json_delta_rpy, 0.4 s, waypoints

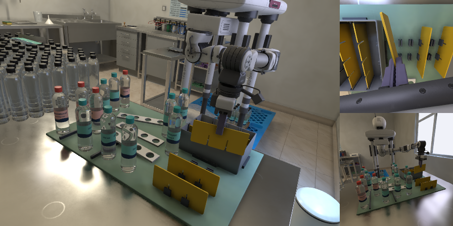R 618 412 180, 1 0 -100, 92 40 1, 2. Base. Camera 1187 700 513, -67 -60 -43, -70 71 11

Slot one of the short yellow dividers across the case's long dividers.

{"arm": {"position": {"x": -42.7, "y": 27.5, "z": 21.8}, "rotation": {"roll": -0.4, "pitch": 0.1, "yaw": 25.1}, "grip": 0.00}}
